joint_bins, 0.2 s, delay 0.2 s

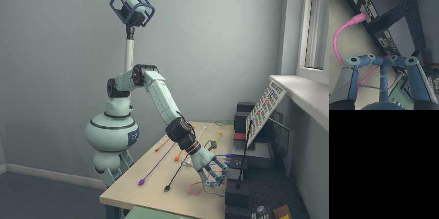R joints 40 65 59 -117 -31 152, 636 -433 44, 65 -2 -76, 36 -87 33, 1, tips 0 -11 133, 3 2 130, -10 4 133. Torso joints 286. Base. Camera 693 -1205 487, -32 92 -21, 95 33 -3

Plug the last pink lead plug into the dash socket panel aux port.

130 123 139 138 129 115 0 128 128 128 128 128 128 128 128 128 128 128 128 128
